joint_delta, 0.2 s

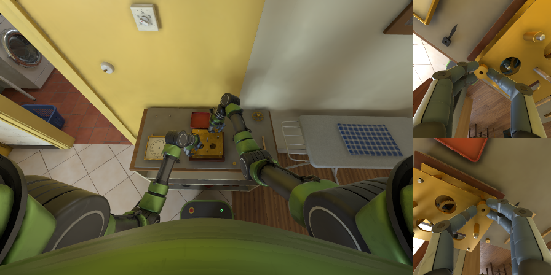R joints -11 25 64 37 -101 75, 572 -58 116, 1 -1 -100, 50 -87 2, 14, tips 0 -16 145, 12 15 146, -12 15 145. L joints -16 -8 106 25 -68 138, 437 75 117, -2 1 -100, 57 -82 -2, 14, tips 0 16 144, 12 -14 145, -12 -16 145. Torso joints 817. Base. Head 0 63. Camera 97 0 953, 45 0 -89, 0 -100 0

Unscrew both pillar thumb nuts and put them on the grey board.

R489548423446402312486t500519492i500486495m500489496 L461478521347590764486t500481492i500510496m500511496 B500500500
